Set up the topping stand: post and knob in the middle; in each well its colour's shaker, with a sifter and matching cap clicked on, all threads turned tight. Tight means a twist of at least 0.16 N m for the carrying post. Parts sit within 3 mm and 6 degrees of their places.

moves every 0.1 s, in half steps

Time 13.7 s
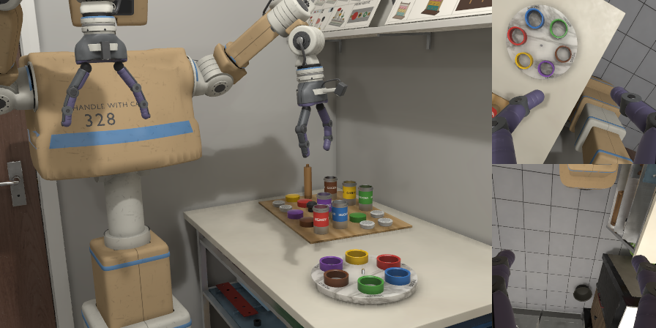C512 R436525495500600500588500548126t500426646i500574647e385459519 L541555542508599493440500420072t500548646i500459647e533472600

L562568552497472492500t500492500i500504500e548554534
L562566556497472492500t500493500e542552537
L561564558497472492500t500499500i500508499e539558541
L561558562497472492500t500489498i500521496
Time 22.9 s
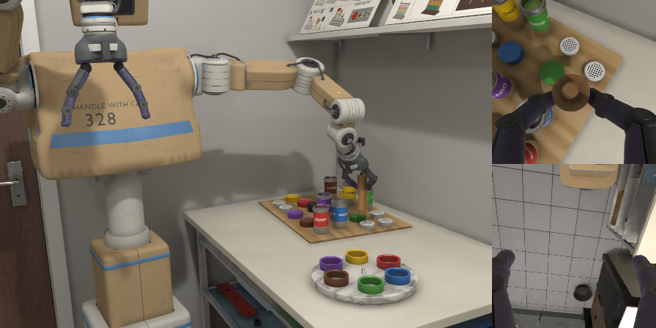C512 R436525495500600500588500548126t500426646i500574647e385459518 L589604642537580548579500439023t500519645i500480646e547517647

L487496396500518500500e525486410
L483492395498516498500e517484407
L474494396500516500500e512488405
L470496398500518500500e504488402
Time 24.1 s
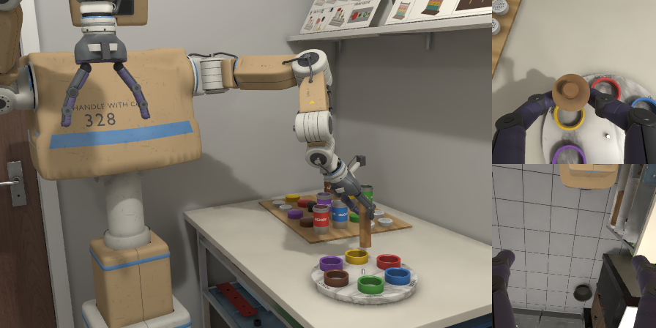C512 R436525495500600500588500548126t500426646i500574647e385459519 L575604575552579530550500413023t500519645i500480646e542512589

L472504402498518500500
L475510422498514500500
L482514445498508500500
L491508475498504500500
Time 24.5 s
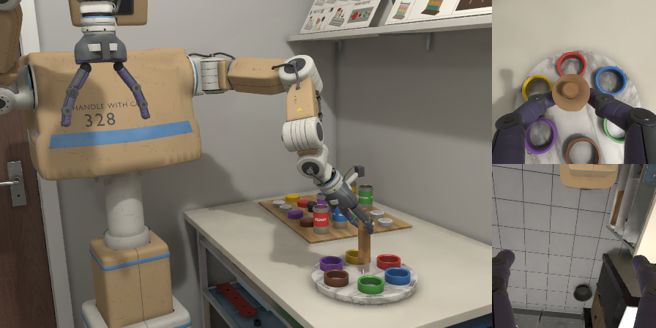C512 R436525495500600500588500548126t500426646i500574647e385459519 L569607554555580524540500408023t500519645i500480646e533516577

L495502493
hold
hold
hold
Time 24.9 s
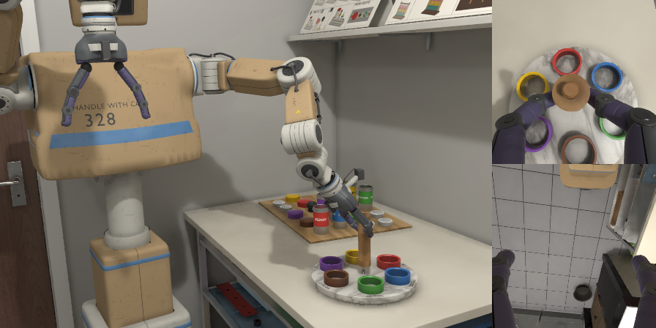C512 R436525495500600500588500548126t500426646i500574647e385459519 L569608553555580523539499408023t500519645i500480646e533517576

hold
L498494504
hold
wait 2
L496498503
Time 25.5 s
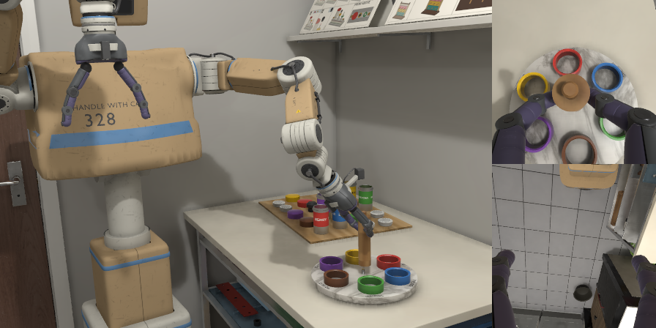C512 R436525495500600500588500548126t500426646i500574647e385459519 L569608554555580523539499408023t500519645i500480646e533516576

L495500505
L497504508
L497506506502500500500
L496506503
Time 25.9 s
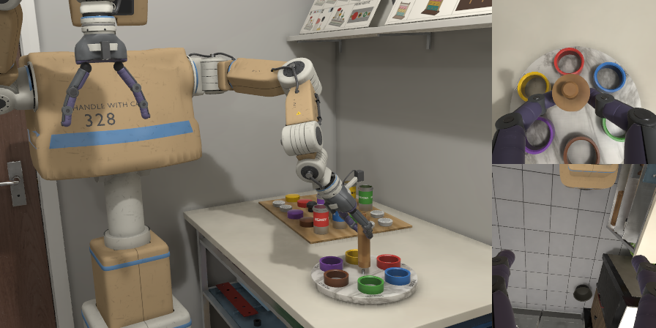C512 R436525495500600500588500548126t500426646i500574647e385459519 L569609555555580524539500408023t500519645i500480646e533517576

L496508503
L498508502
L498506502
L496506502
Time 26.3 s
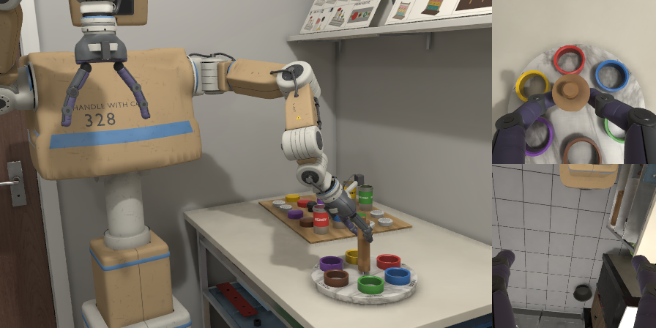C512 R436525495500600500588500548126t500426646i500574647e385459519 L569612555555580524539500408023t500519645i500480646e533519576

L496508502
L498508502
L498502504500500498500
L498496502
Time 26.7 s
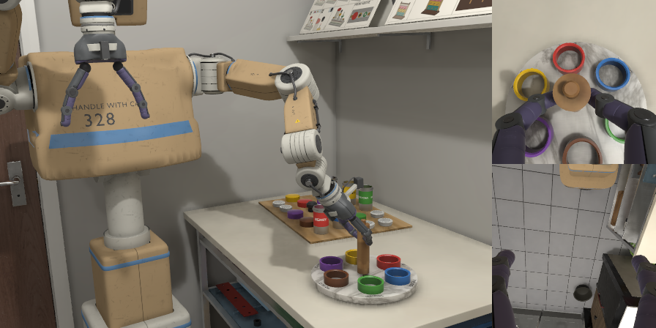C512 R435525495500600500588500548126t500426646i500574647e385459519 L569613554556579524539500408023t500519645i500480646e532521575

hold
L498496502
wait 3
Lt500484494i500525490
L498496504t500499500i500503500
Lt500502500i500498500
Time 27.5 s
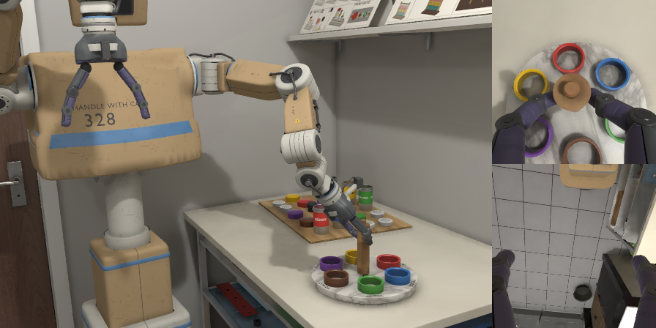C512 R436525495500600500588500548126t500426646i500574647e385459519 L569613554556580524539500408024t500520645i500480646e532520575

Lt500503500i500496500
Lt500506500i500494500
Lt500507500i500493500
Lt500505500i500496500
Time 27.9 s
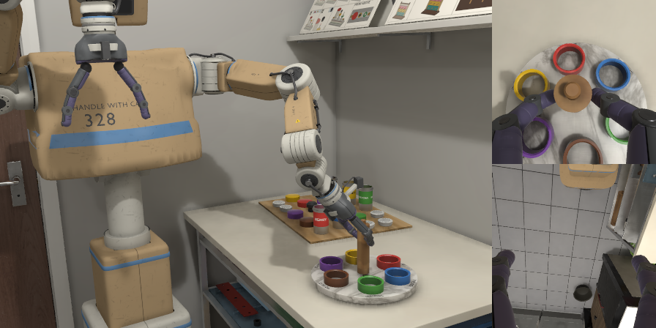C512 R436525495500600500588500548126t500426646i500574647e385459519 L569613555556580524539500408036t500526646i500474646e532520575

hold
hold
hold
L498496502497500508500
L500494500489500523500
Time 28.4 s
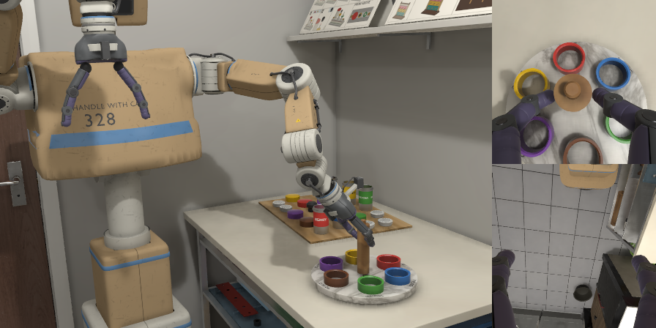C512 R436525495500600500588500548126t500426646i500574647e385459519 L569613555554581523539500408040t500529646i500472646e533520576

L502494500482482534500
L504494500478446536500
L506494501474418535500
L502494502468410530500
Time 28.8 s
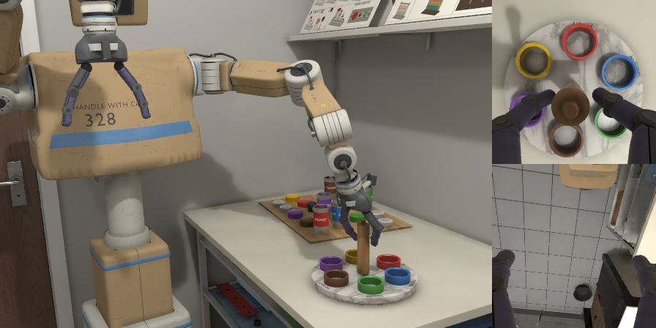C512 R436525495500600500588500548126t500426646i500574647e385459519 L570613554523595522569499428040t500529646i500472646e537519582

L499494506465408524500
L501494508460406517500
L499496510467406510500
L497494508481408504500
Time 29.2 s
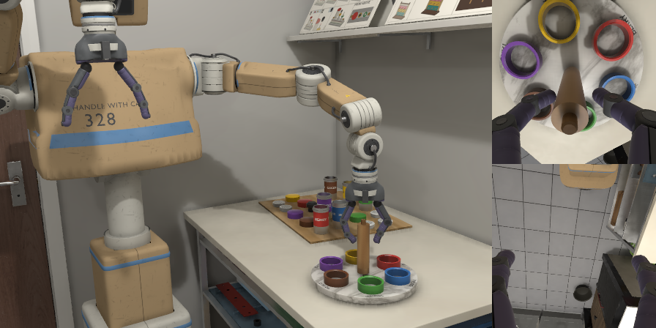C512 R436525495500600500588500548126t500426646i500574647e385459519 L570613555501600503600500490040t500529646i500472646e545521595

L496496502494406499500
L494496499500408500500
L494496499500406500500e497502490
L496498503500408500500
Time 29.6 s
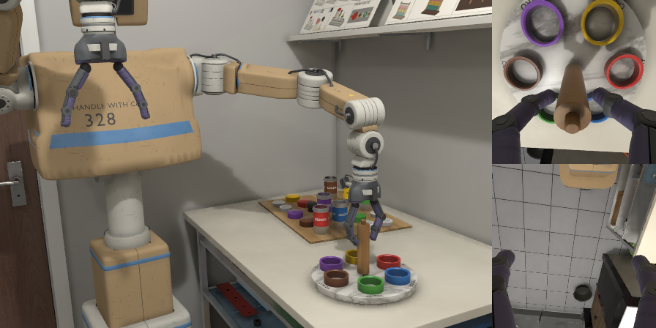C512 R436525495500600500588500548126t500426646i500574647e385459518 L570613554500600500582500557040t500529646i500472646e545523597

L498496504500406500500e495500493
L496496503500404500500
L496496502500406500500e495500493
L496498503500406500500
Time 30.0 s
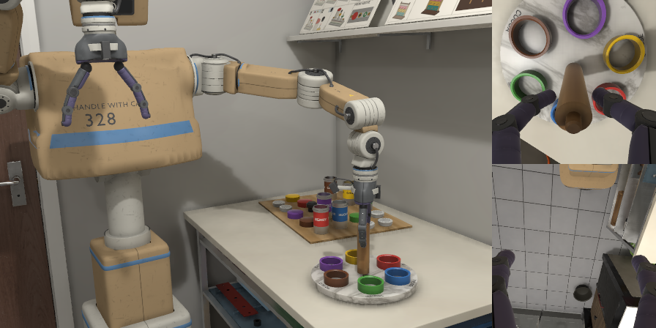C512 R436525495500600500588500548126t500426646i500574647e385459519 L570613554500600500533500595040t500529646i500472646e545523597

L496496502500406500500e497500492
L496496503500406500500
L496494502500408498500e497500496
L496496503500408500500e497496496
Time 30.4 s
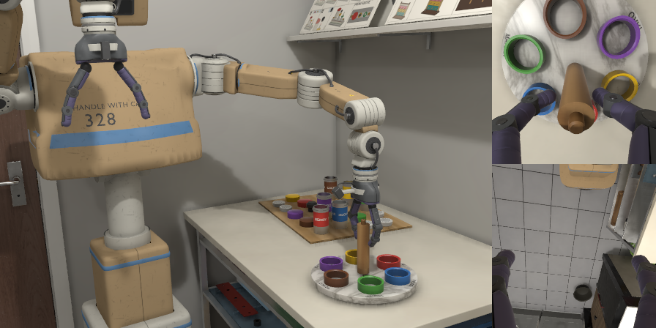C512 R436525495500600500588500548126t500426646i500574647e385459519 L570613555500600500455500589040t500529646i500472646e545523598

L496496502500422500500
L496496502500460500500
hold
hold
